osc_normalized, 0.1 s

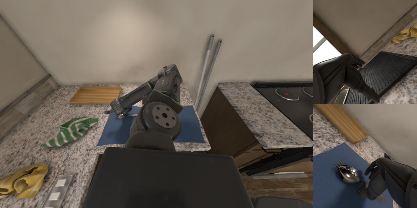R 298 -518 945, 0 0 -100, 13 -99 0, 10, tips 14 23 90, 15 55 92, 5 37 62, -8 34 55, -18 33 50. L 419 229 1023, 52 -1 -85, -85 0 -52, 81, tips 13 10 103, 18 -89 104, 3 -90 105, -11 -90 102, -24 -88 86. Base. Head -86 46. Camera 57 -82 1512, 5 -69 -72, -100 -7 0

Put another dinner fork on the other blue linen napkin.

[0.000, 0.000, 0.000, 0.000, 0.000, 0.000, 0.75, 0.000, 0.000, 0.000, 0.000, 0.000, 0.000, 0.000, 0.000, 0.000, 0.000, 0.000, 0.000, 0.000, 0.000, 0.000, 0.000, 0.000, 0.000, 0.000, 0.000, 0.000, -1.00, 0.000, 0.000, 0.000, 0.000, 0.000, 0.000, 0.000, 0.000, 0.000, 0.000, 0.000, 0.000, 0.000, 0.000, 0.000, 0.000, 0.000, 0.000, 0.000, 0.000]
